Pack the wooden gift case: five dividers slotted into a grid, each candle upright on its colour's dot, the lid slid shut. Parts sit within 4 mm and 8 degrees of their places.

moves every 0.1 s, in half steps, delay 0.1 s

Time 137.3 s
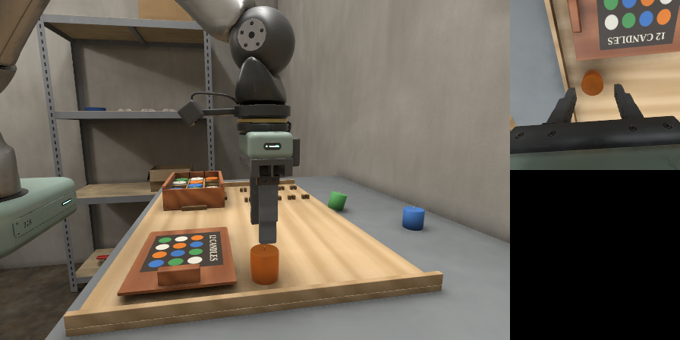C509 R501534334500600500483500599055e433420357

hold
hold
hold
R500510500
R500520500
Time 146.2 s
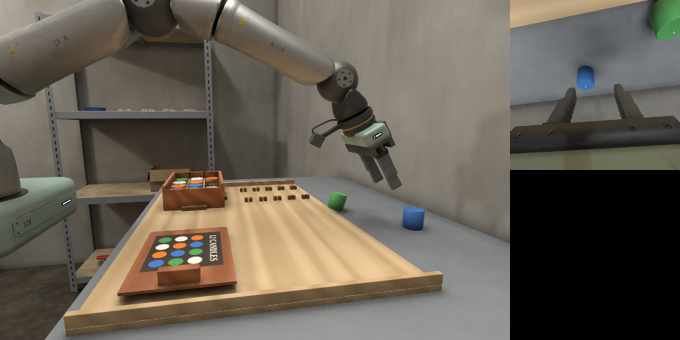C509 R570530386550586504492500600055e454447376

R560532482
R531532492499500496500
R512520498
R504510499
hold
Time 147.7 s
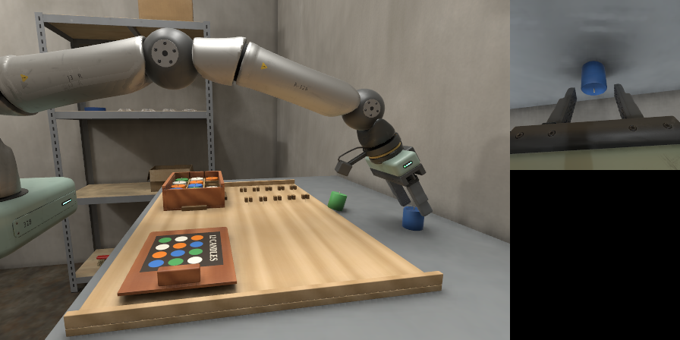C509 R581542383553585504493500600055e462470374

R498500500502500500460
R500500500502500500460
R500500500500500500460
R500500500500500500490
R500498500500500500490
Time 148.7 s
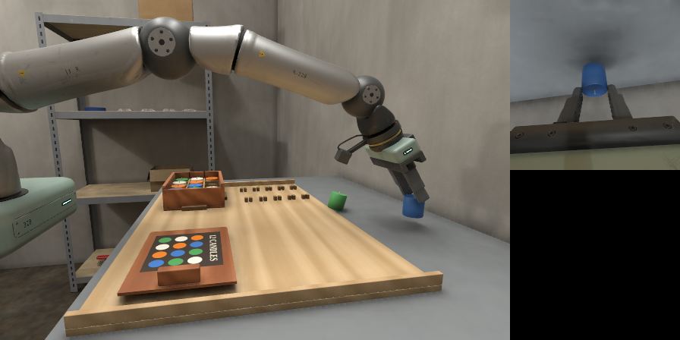C509 R581533383553584504493500600037e461466374

R445434527500498500500
R424454538
R410474542498498502500
R405490546498496502500
R405498546
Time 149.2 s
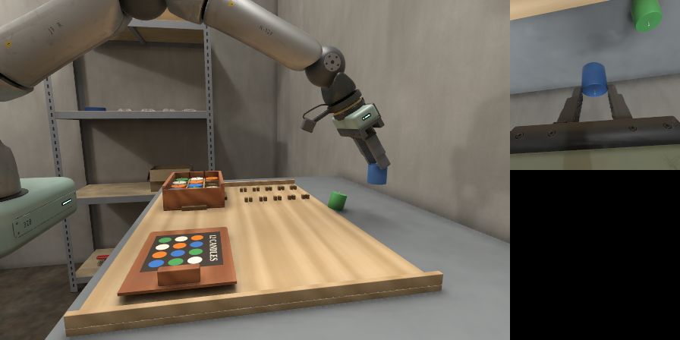C509 R562520393554584505491500600037e449439378

R405502546500498502500
R405502548
R405502548500498500500
R405500546
R405500546500498502500
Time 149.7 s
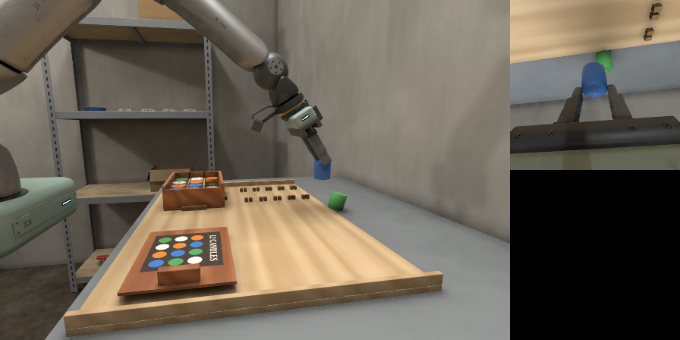C509 R536520406554584506489500599037e433422387

R407500548500496502500
R407502548
R405500546
R405500546498498500500
R405500548
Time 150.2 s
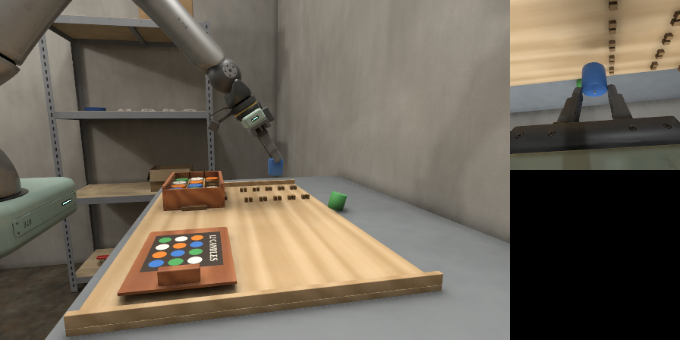C509 R510520419553584507487500599037e415412396

R405502548500498502500
R405500548500496502500
R407500546
R407502548
R411504545500498500500
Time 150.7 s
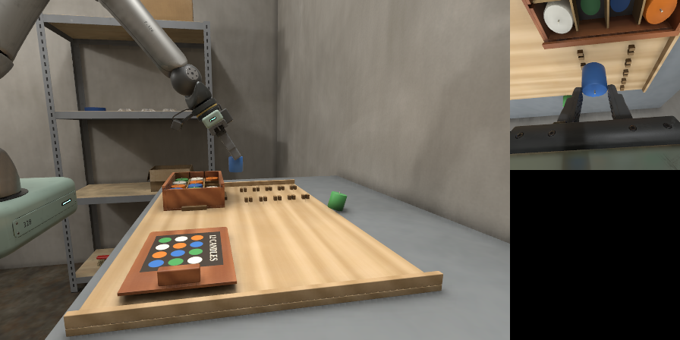C509 R484520433552585508484500599037e395407405

R420506540
R445510527
R468514516
R487510508
hold
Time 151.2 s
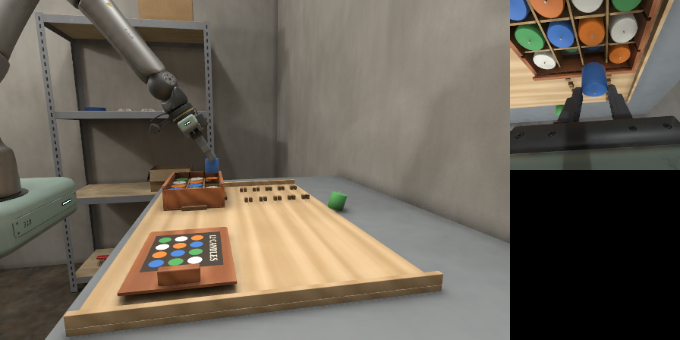C509 R468523441552585509483500599037e381407411

hold
hold
R500512500
R500528500500500498500
R500548500
R498558502
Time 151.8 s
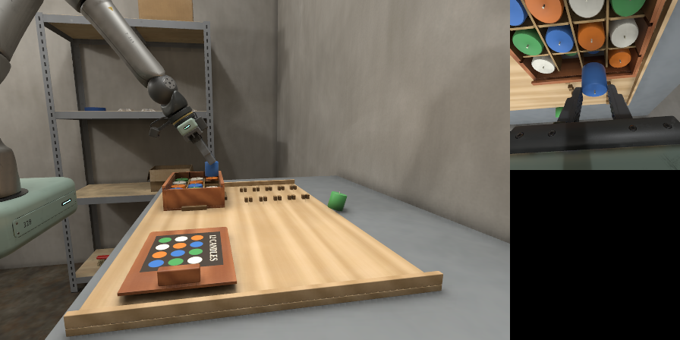C509 R469526441553584509483500599037e381408414

R500550500
R498534500502500500500
R498518500
R500506500
hold
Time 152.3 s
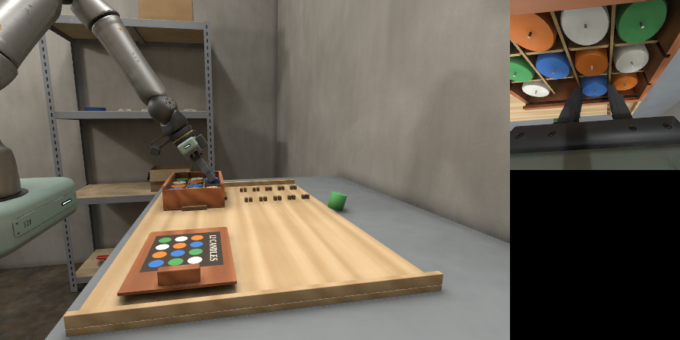C509 R468537441553584509483500599037e385414423

hold
R500500500500500500510
R500500500500500500507
hold
hold
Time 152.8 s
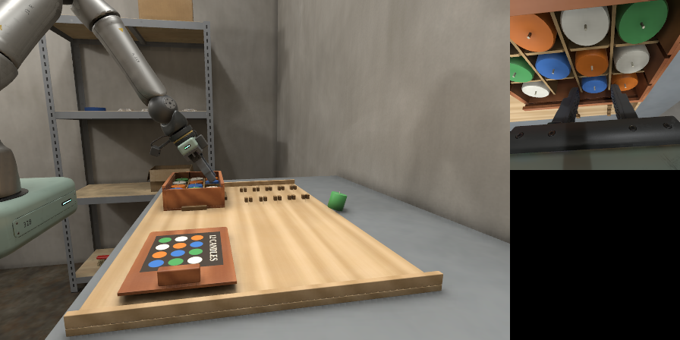C509 R468537441553584510483499599044e386414423

R500496500
R500486500
R502476500
R508468497
R521464493498500502500
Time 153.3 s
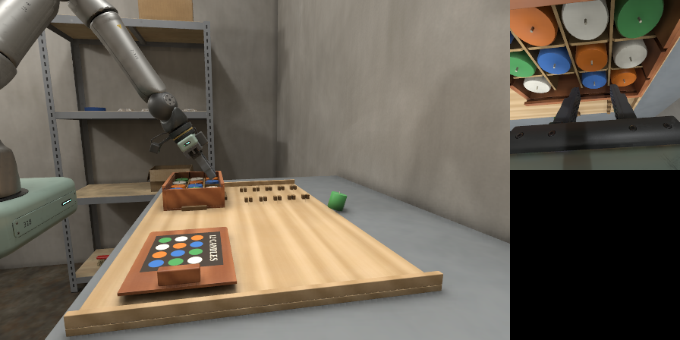C509 R468534441553584510483499599044e385413420

R548472484499500506500
R574486477499500510512
R587496471498500512500
R589498471498500514500e593512454
R593502470498500516500
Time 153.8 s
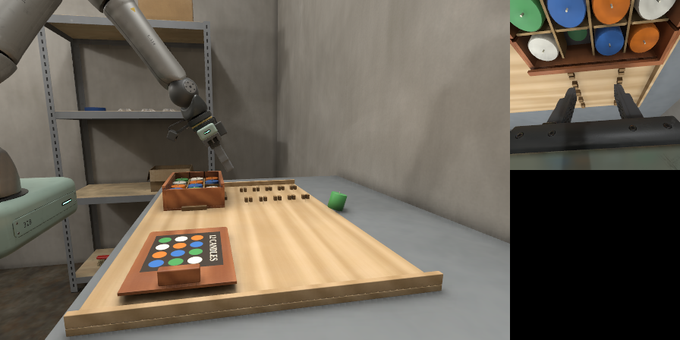C509 R483528436547588508483500599056e399410409

R595504468498500516500
R594504466498500514500
R595502468498500514500
R595502468496500517500
R595504468496500517500
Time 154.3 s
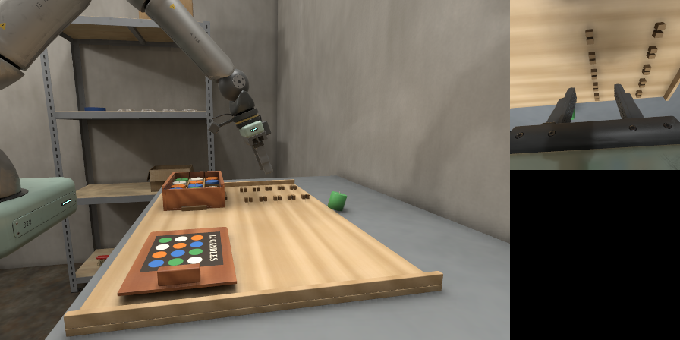C509 R509529427534594506483500599056e423418399

R595504468498500514500
R595502468498500514500
R595504470498500514500
R595508472498500514500
R587514473497500510500
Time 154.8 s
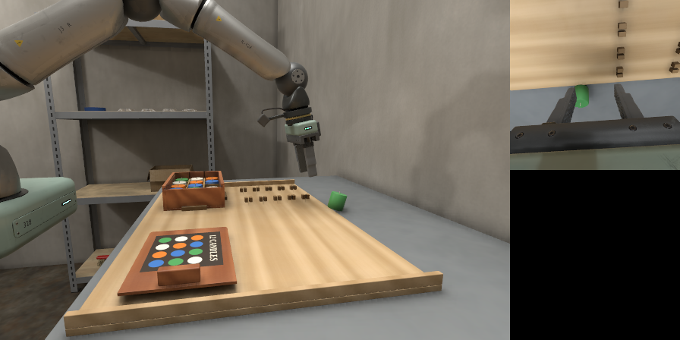C509 R535530418518598503483500599056e444437394

R576520476499500508500
R550524484
R527526493500500500500
R510514499
hold
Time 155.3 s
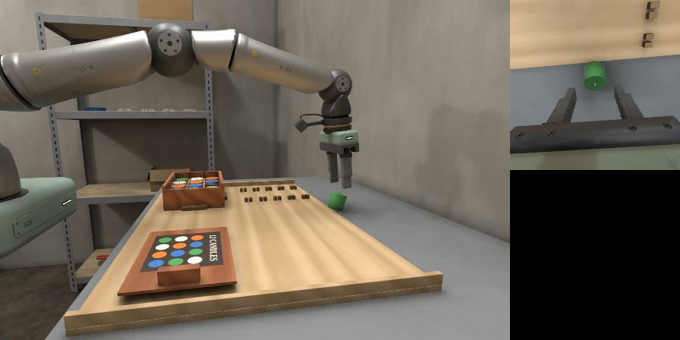C509 R551536412511599502483500599056e458464391

hold
hold
R500508502500500498500
R500518502499500496500
R500522502499500496500
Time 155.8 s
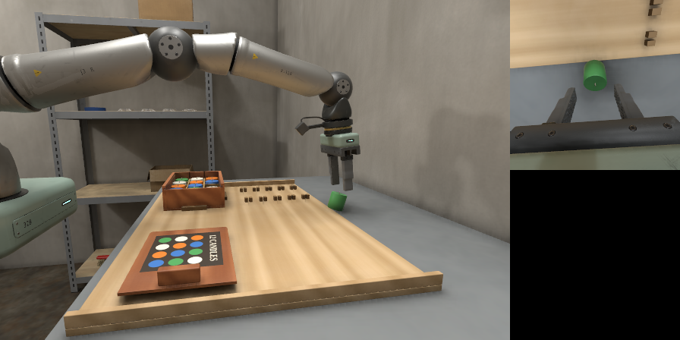C509 R552538412512599502483500599056e458464391

R500520500
R500512500
hold
hold
R502500500502500500460
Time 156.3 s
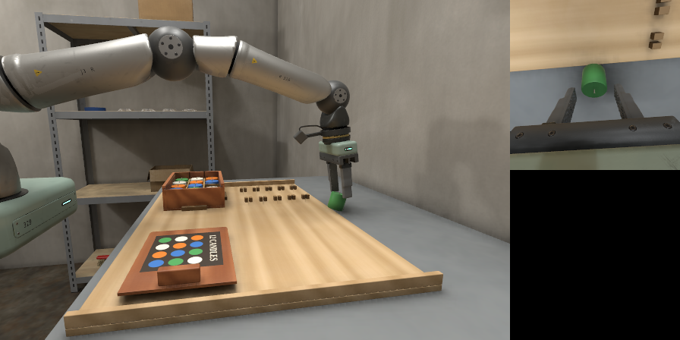C509 R552542413513599502483501599056e458464391

R502500500502500500460
R500500500500500500460
R498500500500500500490
R500492500500500500490
R500480500500500500490
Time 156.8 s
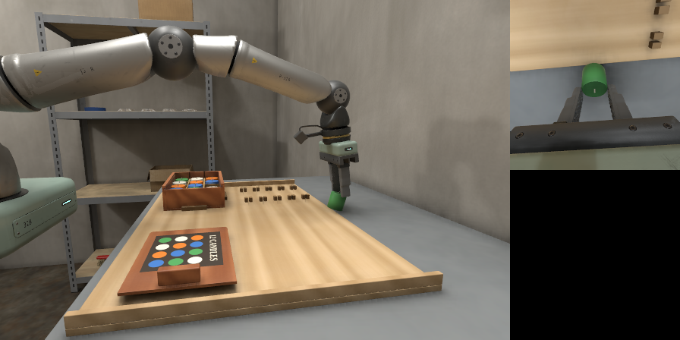C509 R552541412513599502483500599036e458464391

R496456501500500498500
R490432501
R473422507499500496500
R445432513501500494500
R417448516501500492500
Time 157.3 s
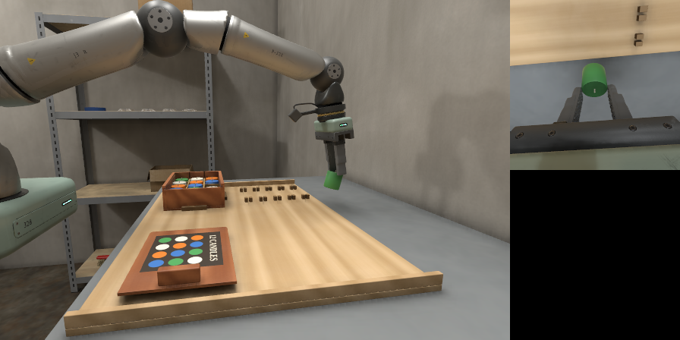C509 R547527414516599502483500599036e454453391

R402470518501500492500
R396488519501500492500
R394498519501500492500
R394500521501500494500
R394502521501500494500
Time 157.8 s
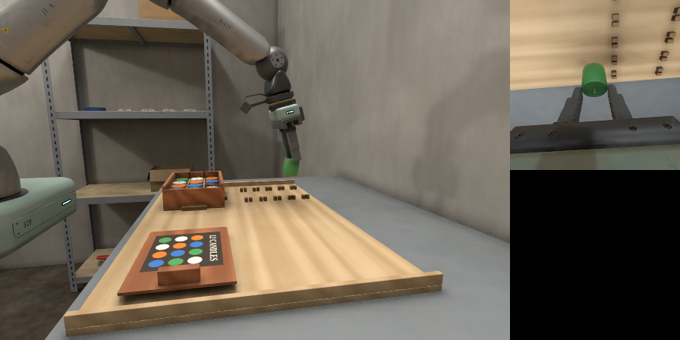C509 R520520419525597504483500599036e432423393

R394502519501500492500
R394500519501500492500
R394500521501500492500
R396500521501500492500
R398502521501500494500
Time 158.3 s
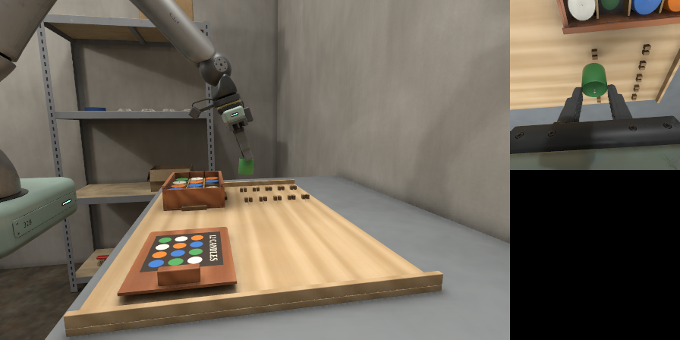C509 R491521425534594505483500599036e410408394

R404504518501500496500
R423508516501500496500
R451512510
R476512505
R492506501
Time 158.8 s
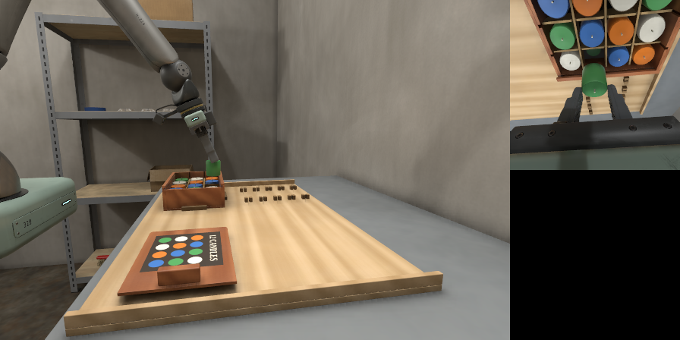C509 R471523430537593506483500599036e395403395

hold
R500500500
hold
R500502500499500496500
R500504500501500490500
R498510500503500490500
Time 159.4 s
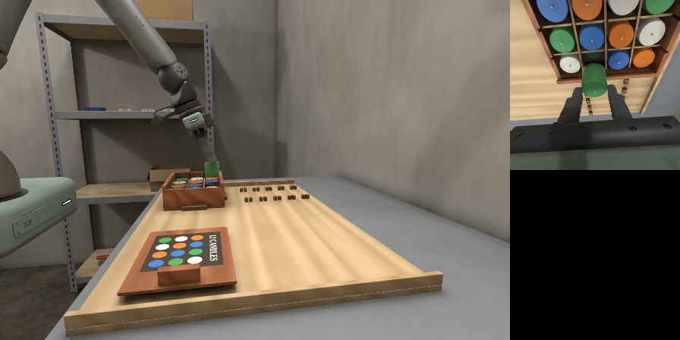C509 R471523430539592506483500599036e394403396

R498520500503500494500
R500536500
R500552500
R500552500
R500540500
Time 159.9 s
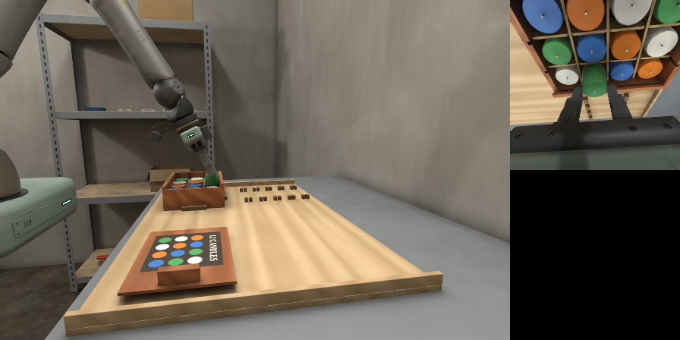C509 R470533430543590508483500599036e395406404

R500524500
R500510500
hold
hold
R500500500500500500510
R500500500500500500507
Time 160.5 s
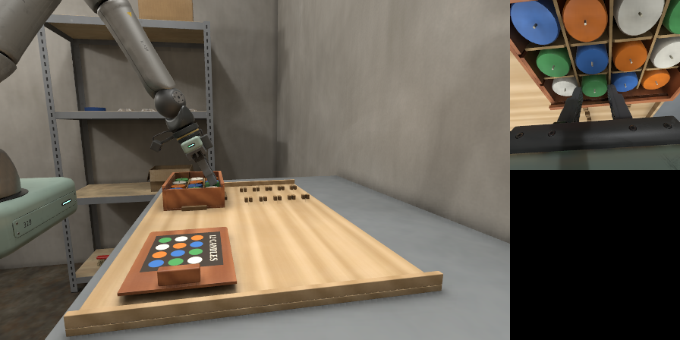C509 R470537430543590508483500599036e398409408

hold
hold
R500492500
R500480500
R499470494
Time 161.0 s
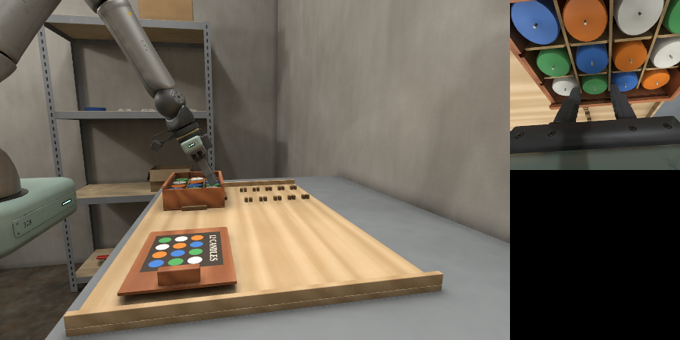C509 R470537430543590508483500599043e397409408

R502464484
R503470461499500504500
R505480431497500508500
R507490408497500510486
R506498401500500512500
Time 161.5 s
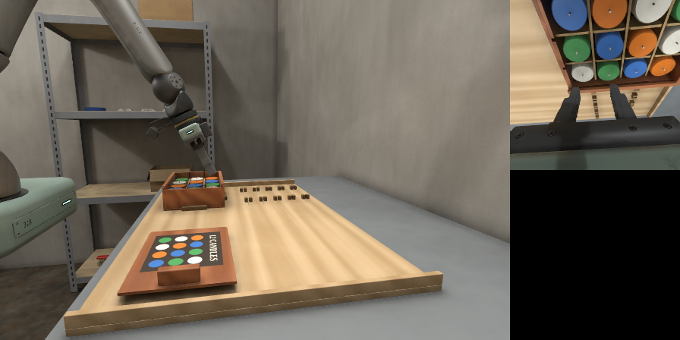C509 R471529421540591507483500599043e397403395

R505502399498500512500e520490431
R507502394498500512500e517494439
R505504395498500514500
R507504392498500514500
R507502394496500515500
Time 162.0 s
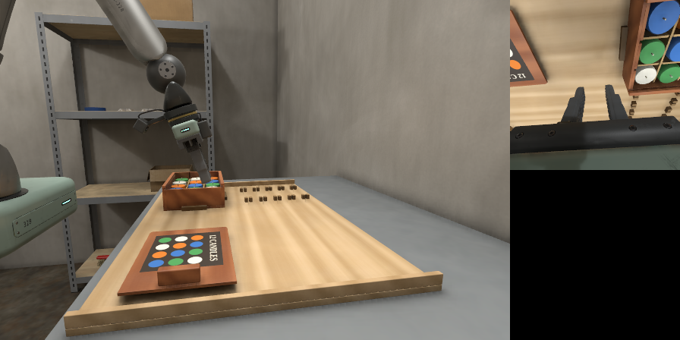C509 R472529393529596505483500599029e402401376

R507502392496500515500
R507504392498500514500
R507504392498500512500
R507502394496500513500
R505502395496500515500
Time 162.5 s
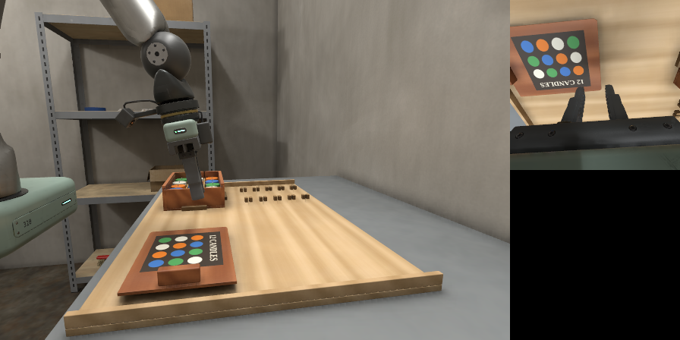C509 R474530363516599503483499599029e406402363

R507504392496500515500
R507506394498500512500
R506514401498502512500
R505528411497502510500
R504536435497500506500
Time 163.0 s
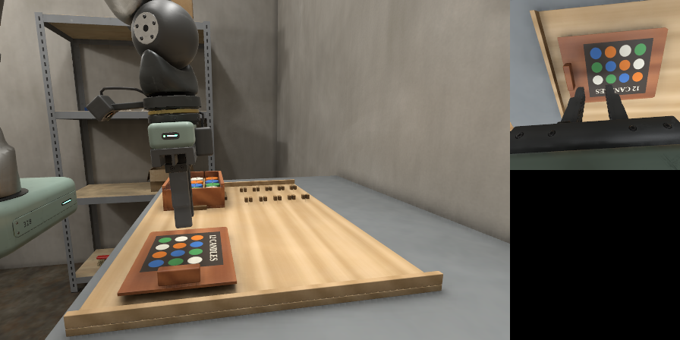C509 R475532334503600501483500599029e414407353

R501534464
R502524488
R502512498
hold
hold
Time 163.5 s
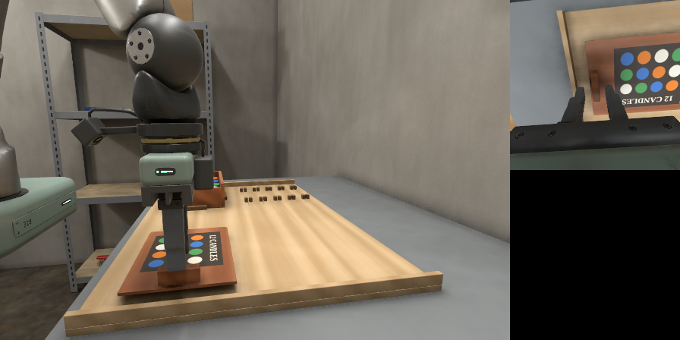C509 R476539325500600500483500599029e420412348

hold
R500512502
R500526502
R500530502
R500526500
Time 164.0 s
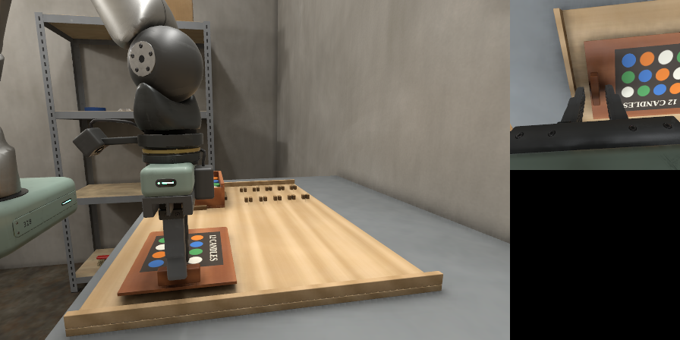C509 R475543325500600500483500599029e422413347

R500516500
hold
hold
R500500500500500500470
hold
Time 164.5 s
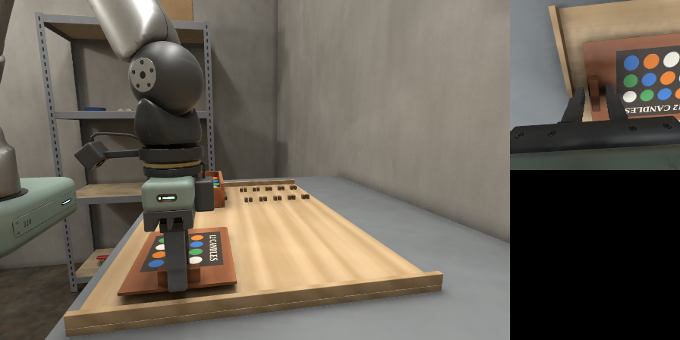C509 R475545325500600500483500599027e424415346

hold
hold
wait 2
R500488500
R498472502
R496460517
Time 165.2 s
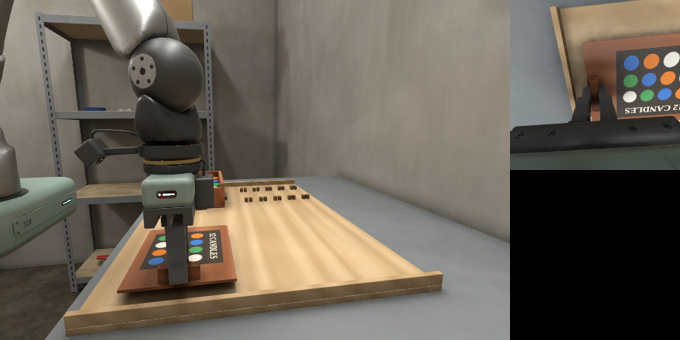C509 R475544325500600500483501599011e423415347

R494456535
R490464564
R485476589
R482490601
R482498601
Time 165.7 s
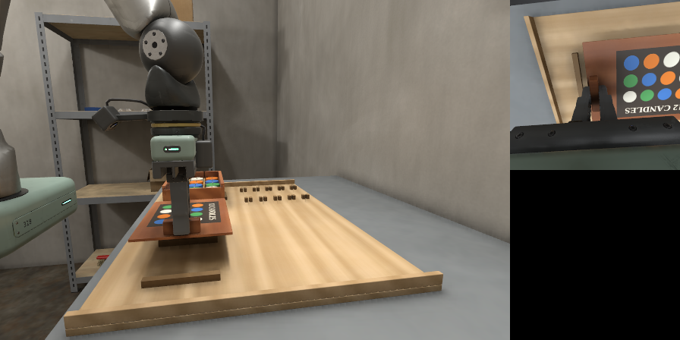C509 R473535341501600499483501599011e416408355

R484500595
R487500586
R490500562
R493500539
R496500519
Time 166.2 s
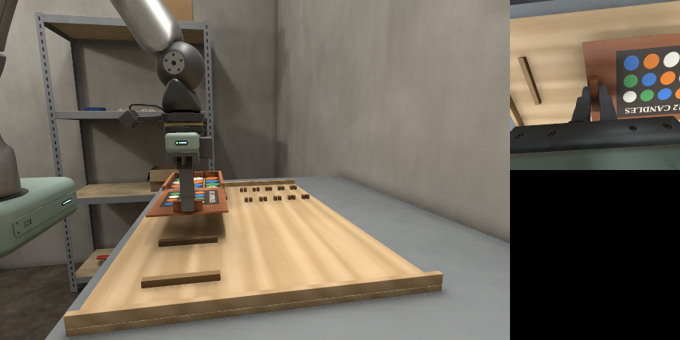C509 R469535363500600499483501599011e413405365

hold
hold
hold
R499498506
R496498513
R494500517
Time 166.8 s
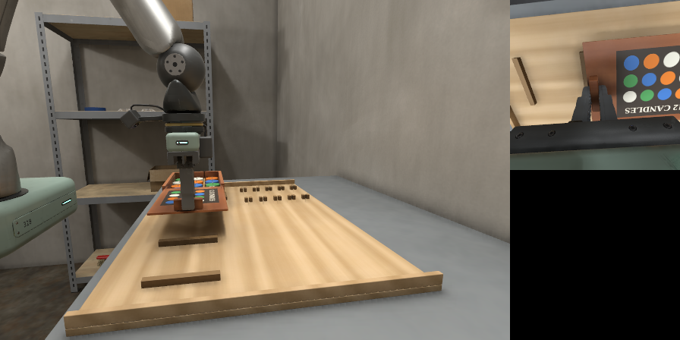C509 R469535365500600500483500599011e412405366

R496500515
R499500508
hold
hold
R498500512
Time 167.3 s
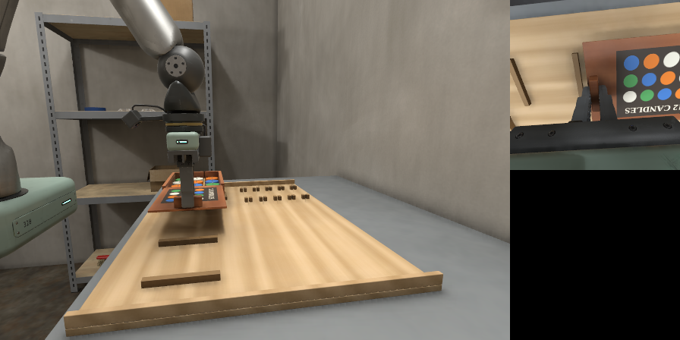C509 R468535368500600500483501599011e412405368

R495500525
R491500543
R489500558
R488500566
R488500566
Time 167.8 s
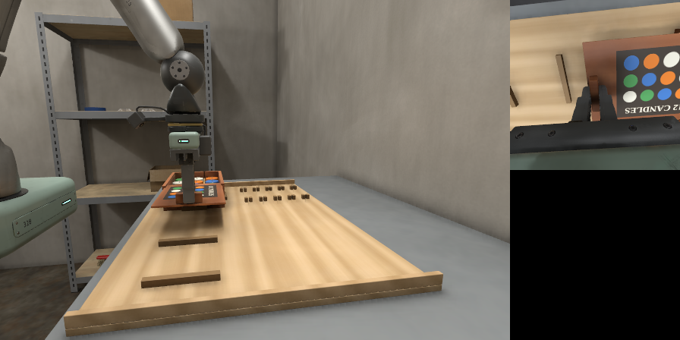C509 R467535377500600499483501599011e411405371

R488500566502500500500
R488500566
R488500566
R488502568
R488502566
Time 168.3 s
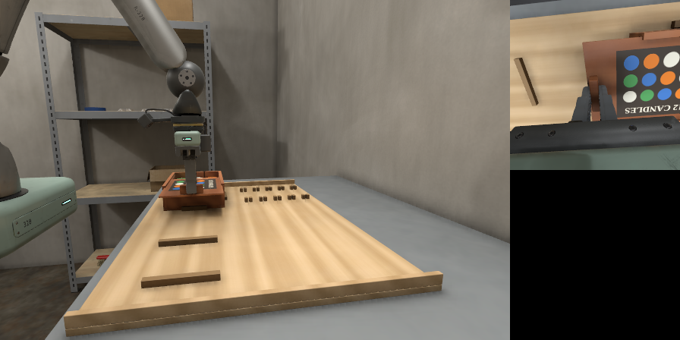C509 R464535395501600500483500599011e410405378

R490500562
R490500548
R494500533
R497500523
R498500516
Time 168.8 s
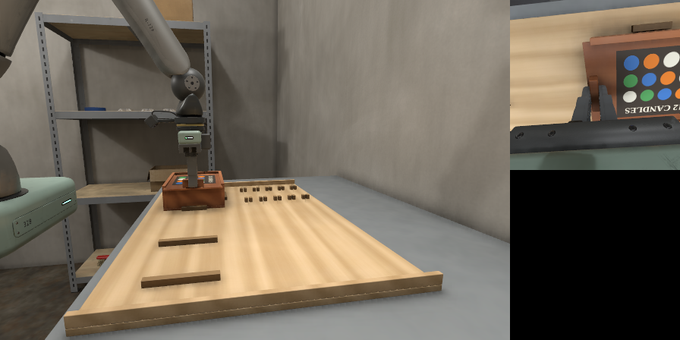C509 R461535410500600500483500599011e410406385

R499500508
hold
hold
R500502502500500500519
hold
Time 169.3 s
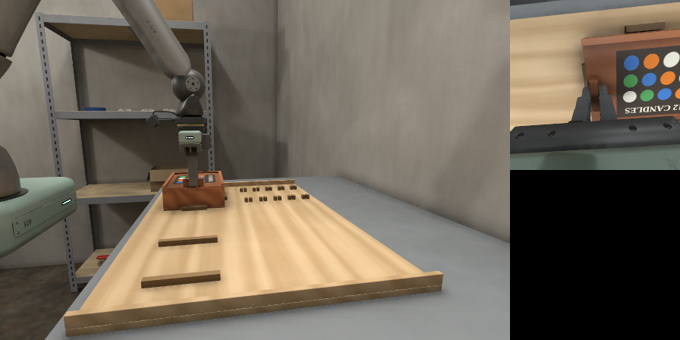C509 R461535412500600500483500599011e410406385

hold
hold
R500494498
R500480500
R500458500
R500432500
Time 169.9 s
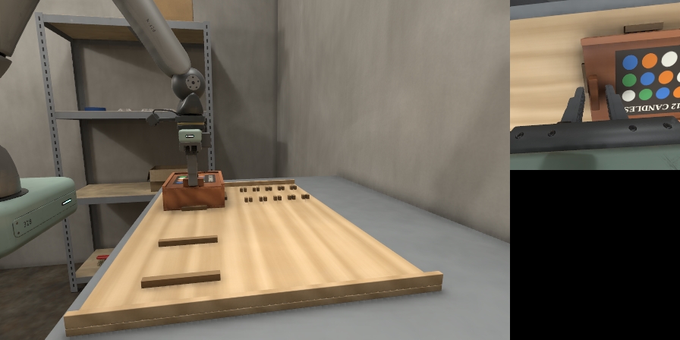C509 R461533412500600500483500599030e409405385

R498414500
R498408500
R500420500
R502444500
R500468500
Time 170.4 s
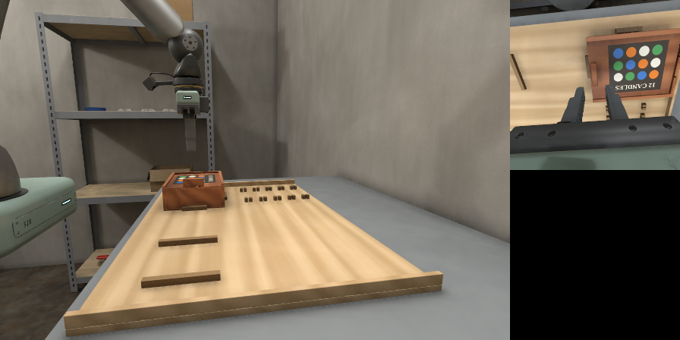C509 R460512412501600500483500599030e395399379

hold
hold
hold
hold
hold
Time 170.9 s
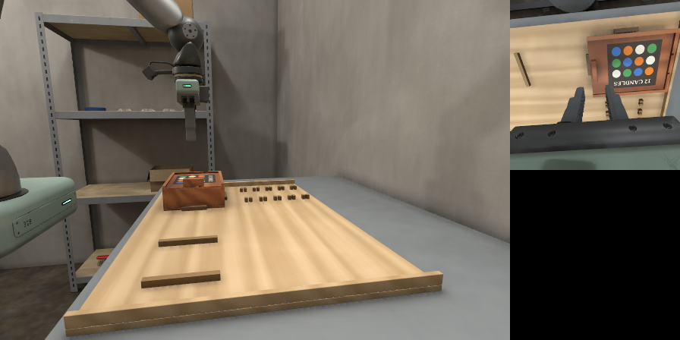C509 R460508412500600500483500599030e393399378

hold
hold
hold
hold
hold
